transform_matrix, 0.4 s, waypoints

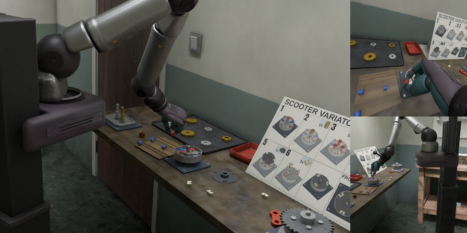R 493 -81 110, 28 24 -93, 64 -76 0, 2, tips 16 34 124, 16 57 125, 7 45 63, -10 42 56, -22 42 51. Base. Camera -611 -820 624, 79 52 -33, 57 -82 7
matrix: 0.711 0.644 0.283 0.493 0.599 -0.765 0.236 -0.081 0.369 0.001 -0.930 0.110; gripper: 0.002; thumb: 0.016 0.034 0.124; index: 0.016 0.057 0.125; middle: 0.007 0.045 0.063; ring: -0.010 0.042 0.056; little: -0.022 0.042 0.051
base: 0.000 0.000 0.000

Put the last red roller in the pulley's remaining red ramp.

matrix: 0.500 0.856 0.133 0.488 0.830 -0.517 0.210 -0.145 0.249 0.005 -0.969 0.110; gripper: 0.000; thumb: 0.017 0.045 0.121; index: 0.018 0.047 0.122; ring: -0.011 0.042 0.056; little: -0.021 0.041 0.051
